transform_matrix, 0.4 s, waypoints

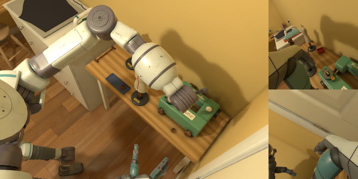R 641 -81 1022, 50 86 12, 86 -51 1, 119, tips 21 -14 152, 30 130 154, 6 130 155. L 790 174 1063, 20 5 -98, 36 -93 3, 76, tips 21 -10 153, 34 -106 155, 9 -107 154. Base. Camera 544 -291 1930, 6 52 -85, 99 -10 0
right matrix: -0.067 0.863 0.502 0.641 -0.100 -0.506 0.857 -0.081 0.993 0.007 0.120 1.022; gripper: 0.119; thumb: 0.021 -0.014 0.152; index: 0.030 0.130 0.154; middle: 0.006 0.130 0.155
left matrix: 0.912 0.359 0.199 0.790 0.357 -0.933 0.046 0.174 0.202 0.029 -0.979 1.063; gripper: 0.076; thumb: 0.021 -0.010 0.153; index: 0.034 -0.106 0.155; middle: 0.009 -0.107 0.154
base: 0.000 0.000 0.000

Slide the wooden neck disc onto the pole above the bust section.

right matrix: -0.068 0.863 0.500 0.641 -0.100 -0.505 0.857 -0.082 0.993 0.008 0.121 1.022
left matrix: 0.875 0.460 0.153 0.810 0.454 -0.888 0.074 0.088 0.170 0.005 -0.985 0.994; thumb: 0.021 -0.010 0.154
